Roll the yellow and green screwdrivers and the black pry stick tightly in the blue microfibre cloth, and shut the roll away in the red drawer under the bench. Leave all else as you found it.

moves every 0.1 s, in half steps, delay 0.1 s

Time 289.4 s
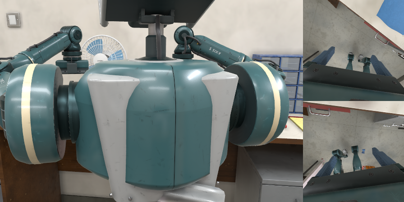C513 R527553468500600500597500524110e593531461 L430552487499600500597501522110e399529426

hold
R500496500 L500496500
R500484500e500484500 L500484500e500484500
R500470500e500468500 L500468500e500468500
R500456500e500458500 L500456500e500458500
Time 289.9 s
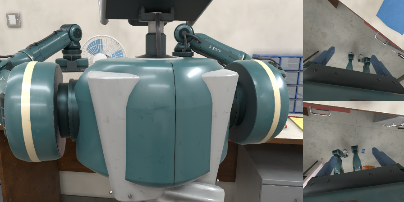C513 R527550468500600500597500524110e593530461 L430550487499600500597501522110e399528426

R500448500e498452502 L500450500e502452500
R500450500e498454502 L500450500e502454500
R500454500e500456500 L500454500e502456500
R500464500e500464500 L500464500e500464500
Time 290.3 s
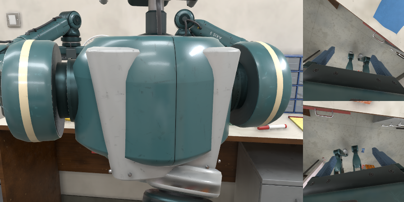C513 R527539468500600500597500524110e593520461 L430539487499600500597501522110e400518426

R500466500e500466500 L500466500e500466500
R500466500e500464500 L500466500e500464500
R500466500e500464500 L500466500e500464500
R500464500e500464500 L500464500e500464500
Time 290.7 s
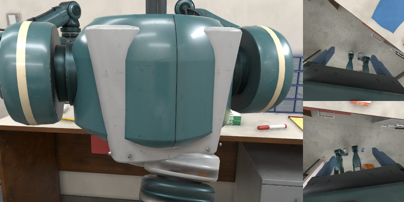C513 R527531468500600500597500524110e593512461 L430531487499600500597501522110e400510426

R500464500e500464500 L500464500e500464500
R500470500e502468500 L500470500e498468500
R500482500e504476499 L500482500e497478497
Le497492497
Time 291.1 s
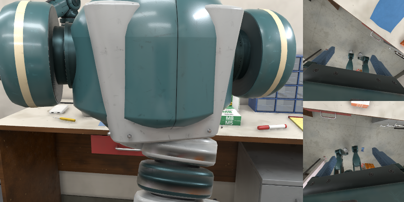C513 R527524468500600500597500524110e593505461 L430524487499600500597501522110e400502426

hold
hold
L500498500
hold
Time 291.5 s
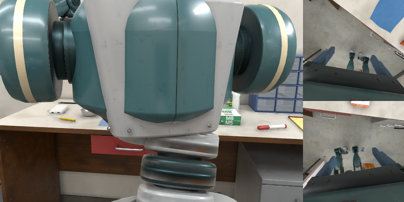C513 R527524468500600500597500524110e593503461 L430524487499600500597501523110e399501426

B502499497
B508496490
B517491478
B525486466
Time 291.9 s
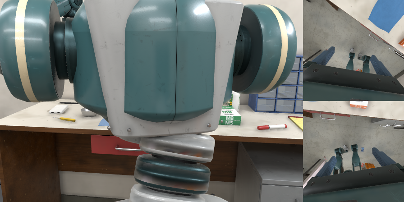C513 R529524470500600500598500522110e595503461 L432524491500600500598500520110e400501429

B533482455
B540478446
B546474439
B551470432
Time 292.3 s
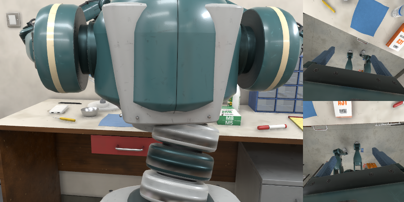C513 R549524482500600500600500507110e611503464 L456524517500600500600500506110e414501456

B554468427
B556467423
B557466422
B556466422
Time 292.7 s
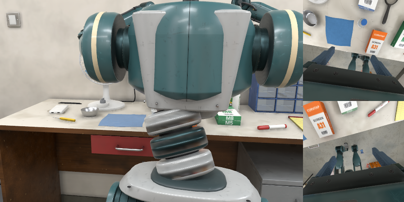C513 R579524495500600500599500488110e639503464 L495524546499600500599501487110e445501500

B555467425
B552469429
B548472434
B543475441
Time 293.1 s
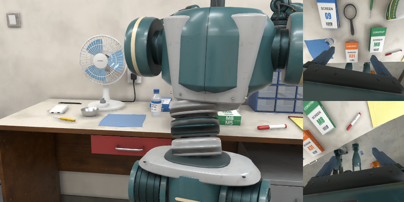C513 R620524501500600500593500463110e667503457 L552524573499600500593501462110e487501536

B537479450
B529484460
B521489471
B513493482
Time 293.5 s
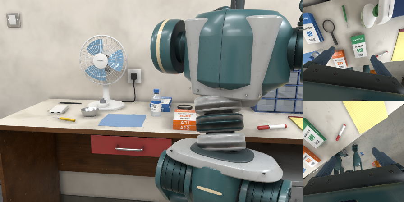C513 R643525500500600500587500450110e685503449 L586524580499600500586501449110e519501555

hold
hold
hold
hold
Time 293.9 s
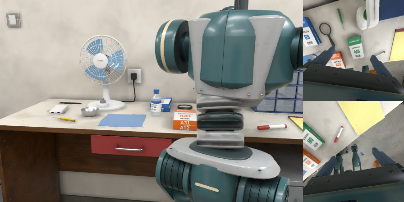C513 R646524499500600500586500449110e689503447 L590524581499600500585501448110e526501558

hold
L489516514502492498460e477498501
L475532531505482495460e452494502
L461550549506474491460e438504503
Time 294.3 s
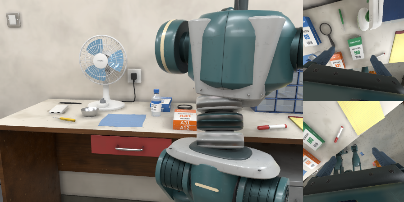C513 R646524499500600500586500449110e689503447 L589527583500600502587501451105e524501558

L455562558508468490460e438520503
L456574562510466492460e447534501
L464580562510470492460e457538499
L474584562508476492461e474538498
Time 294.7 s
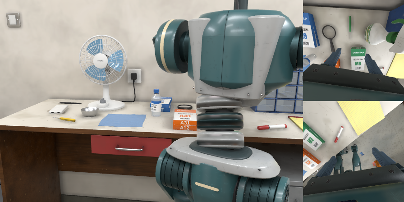C513 R646524499500600500586500449110e689503447 L580541595506599509596497473069e512505559

L483588560508480493500e486542497
L494592556509484496500e504544499
L503592554509488496500
L508588549507492495500
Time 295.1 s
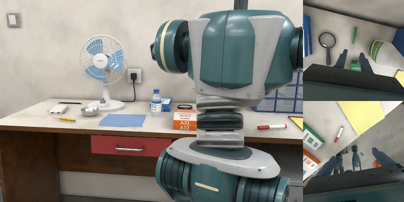C513 R646524499500600500586500449110e689503447 L577560608509598516599494486034e509514558

L507580543505494495500
L507562526505496497500
L504544511
L502524502
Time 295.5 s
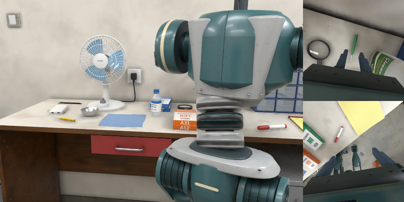C513 R646524499500600500586500449110e689503447 L578575616510598519599491490034e513521558

hold
hold
hold
hold
L507520508
